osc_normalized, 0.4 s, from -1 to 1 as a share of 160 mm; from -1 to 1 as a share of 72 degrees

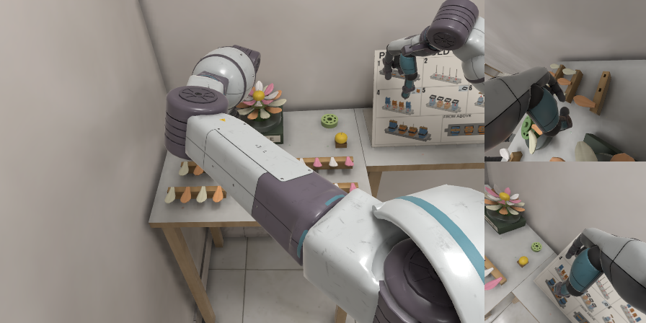R 682 -164 248, 0 0 -100, 100 0 0, 46, tips 22 12 153, 22 103 155, 8 54 93. L 809 322 89, -3 -6 -100, 52 -85 4, 5, tips 24 -40 133, 27 -77 135, 9 -54 92. Base. Camera -100 410 928, 68 -10 -72, -25 -96 -11

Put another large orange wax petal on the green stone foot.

[0.000, 0.000, 0.000, 0.000, 0.000, 0.000, 0.23, 0.000, 0.000, 0.000, 0.000, 0.000, 0.000, 0.000, 0.000, 0.000, 0.219, 0.088, -0.104, 0.027, -0.046, -0.455, 0.91, 0.000, 0.000, 0.000, 0.000, 0.000, 0.000, 0.000, 0.000, 0.000, 0.000, 0.000, 0.000]
